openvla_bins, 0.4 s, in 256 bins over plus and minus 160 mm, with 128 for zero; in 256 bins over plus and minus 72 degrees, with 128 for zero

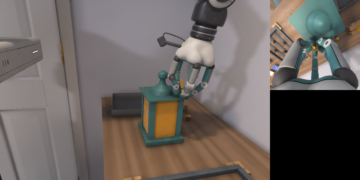R 139 1 497, -19 88 44, 97 8 24, 18, tips 0 -16 147, 16 -5 148, 10 14 148, -10 14 148, -16 -5 148. Base. Camera 342, 1 -94 -34

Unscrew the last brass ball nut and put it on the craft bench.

128 128 128 135 94 111 1 128 139 123 114 132 120 123 120 121 134 120 121 138 131 121 128 128 128
